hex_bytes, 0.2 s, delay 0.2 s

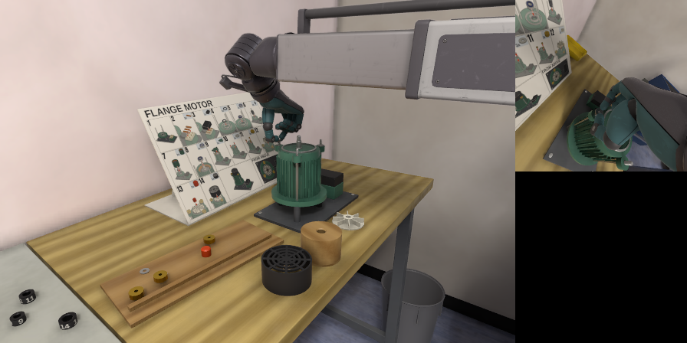R 48 200 780, 1 100 1, 69 -2 72, 0, tips 18 35 104, 19 59 104, 7 32 73, -8 29 66, -17 31 59. Base. Camera 1194, -1 33 94, 100 4 0

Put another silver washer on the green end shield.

800803834800800800FFF800800800800800800800800800800800800800800800800800800
